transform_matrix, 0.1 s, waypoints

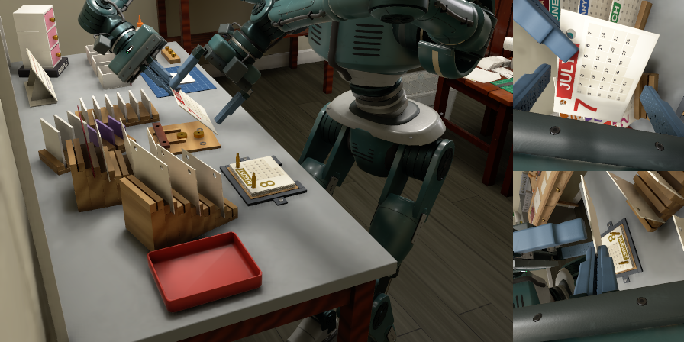R 451 -168 1025, -22 78 -58, 61 -36 -71, 1. L 429 -118 1006, 61 -35 -71, -61 36 -70, 110. Base. Camera 1125 682 1464, -63 -59 -51, -68 73 0
right matrix: 0.762 0.611 -0.215 0.451 0.507 -0.357 0.784 -0.168 0.402 -0.707 -0.582 1.025; gripper: 0.001
left matrix: -0.501 -0.613 0.610 0.429 -0.865 0.359 -0.350 -0.118 -0.005 -0.703 -0.711 1.006; gripper: 0.110
base: 0.000 0.000 0.000

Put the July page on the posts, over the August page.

right matrix: 0.754 0.622 -0.212 0.452 0.513 -0.356 0.781 -0.167 0.410 -0.698 -0.587 1.025; gripper: 0.000
left matrix: -0.501 -0.616 0.608 0.438 -0.865 0.354 -0.355 -0.123 0.004 -0.704 -0.710 0.998
